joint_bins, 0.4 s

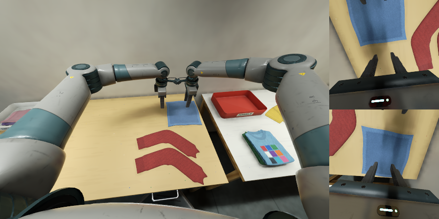R joints 95 19 -112 78 -83 69 -41, 705 -101 922, 4 1 -100, 99 14 4, 49. L joints 85 20 -95 82 84 -82 -19, 680 73 922, 4 1 -100, -99 -14 -4, 49. Torso joints 750. Base. Head 5 48. Camera 136 7 1473, 66 6 -75, 9 -100 0

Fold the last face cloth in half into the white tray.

122 136 130 110 134 133 93 97 124 103 130 96 133 126 127 98 128 128 128 128 128 128
